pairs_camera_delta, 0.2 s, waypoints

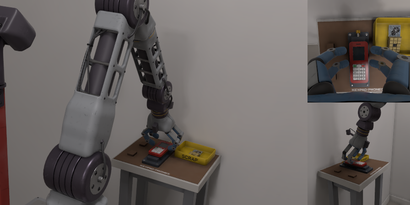R 36 148 1488, 10 75 65, 90 21 -38, 52, tips 18 -34 133, 18 34 133, -18 33 133, -18 -33 133. Camera 678, 8 -94 -34

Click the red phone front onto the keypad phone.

position x=+1 y=-10 z=-4 grip=+3 thumb thumb_x=+0 thumb_y=-3 thumb_z=+5 index index_x=+0 index_y=+3 index_z=+4 middle middle_x=+0 middle_y=+3 middle_z=+4 ring ring_x=+0 ring_y=-4 ring_z=+4
